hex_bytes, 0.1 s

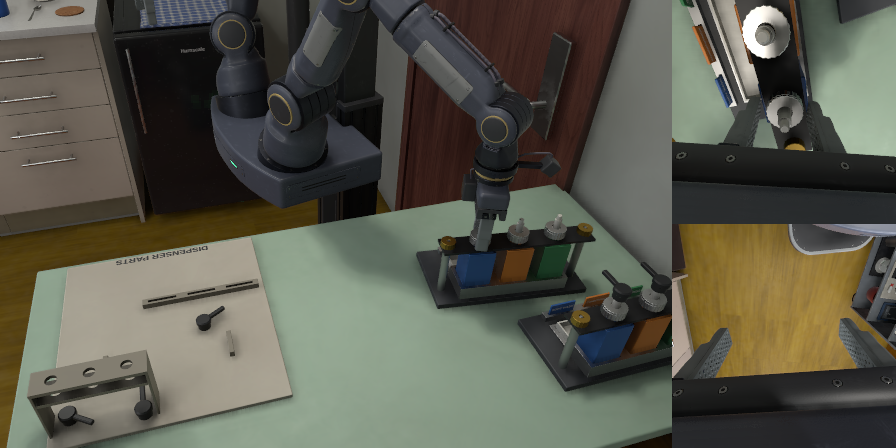R -461 470 1425, 0 100 0, 47 0 -88, 110. L 259 638 782, 0 100 0, -14 0 -99, 46. Base. Camera 775, 0 62 78, 100 -1 0

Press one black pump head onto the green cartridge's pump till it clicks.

8008008008008008000007BF8167678007F87F6949800800800
